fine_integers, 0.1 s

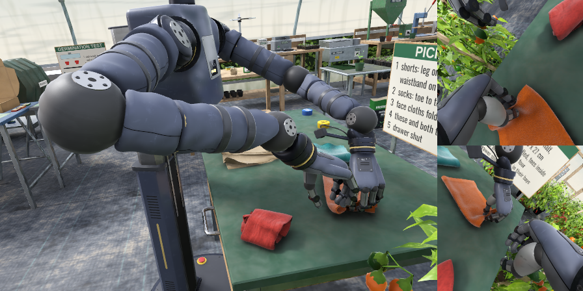R 415 -269 953, 9 5 -99, 88 47 11, 25, tips 15 27 124, 21 66 125, 4 67 125, -13 67 121, -27 69 109. L 502 -136 854, 0 14 -99, -2 99 14, 3, tips 15 -34 125, 21 -52 126, 4 -52 126, -12 -47 122, -28 -49 110. Base. Camera 339 -830 1317, -24 89 -38, 97 22 -9
41509,-26857,95317,15879,26478,1453,2454,1492,2704,12421,2090,6644,12519,379,6672,12516,-1272,6686,12136,-2741,6919,10898,50238,-13634,85410,281,-31328,-2129,331,1483,-3388,12544,2098,-5223,12617,396,-5215,12627,-1209,-4695,12209,-2772,-4901,10966,0,0,0

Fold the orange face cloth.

41496,-26834,95330,15878,26473,1442,2436,1474,2643,12435,2088,6700,12530,377,6664,12517,-1269,6692,12133,-2733,6925,10895,50300,-12588,87080,284,-31424,-765,0,1701,-5706,11702,1939,-3797,12015,392,-4554,12265,-1203,-4669,12201,-2771,-4980,10961,-9,0,-2
